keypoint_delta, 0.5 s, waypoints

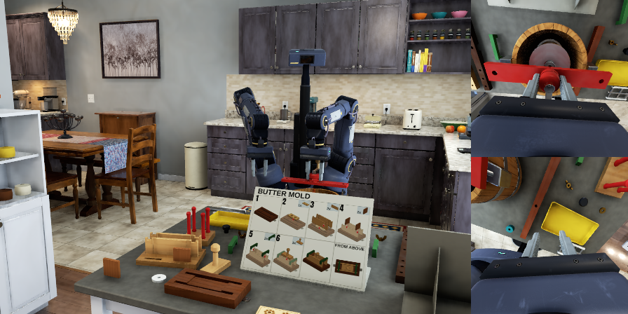R 102 417 1842, 0 100 0, -99 0 -10, 40. L 314 397 1689, 0 100 0, -91 0 41, 40. Base. Camera 669, 0 18 98, 100 0 0

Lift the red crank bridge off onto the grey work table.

R500500500 L570479559515500494486500507 B500500500
